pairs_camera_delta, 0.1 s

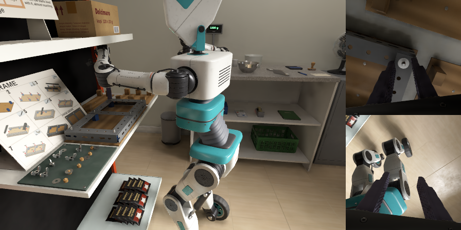R 129 -226 1323, 16 97 15, 86 -22 45, 56. L -374 -112 1181, 1 91 41, -29 -39 87, 32. Base. Camera 435, -1 -92 -40

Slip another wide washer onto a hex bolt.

R: position x=+0 y=+0 z=+0 | L: position x=-2 y=+1 z=-17 rotation rx=-0.2 ry=+1.4 rz=+0.5
